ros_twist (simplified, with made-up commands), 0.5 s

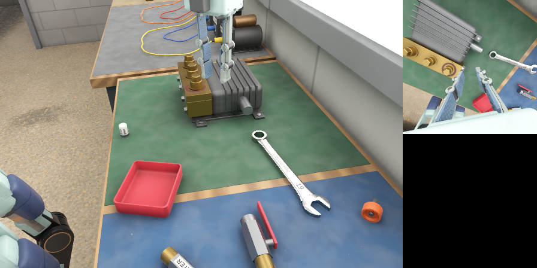R 532 -155 996, 0 -1 -100, 37 -93 1, 34. Base. Camera 200 -681 1275, 39 71 -58, 86 -51 -6

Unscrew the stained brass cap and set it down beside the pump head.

twist: {linear: {x: -0.021, y: 0.124, z: 0.003}, angular: {x: -0.01, y: -0.01, z: -0.43}}
gripper: {position: 0.034}
cmd_vel: {linear: {x: 0.000, y: 0.000}, angular: {z: 0.000}}
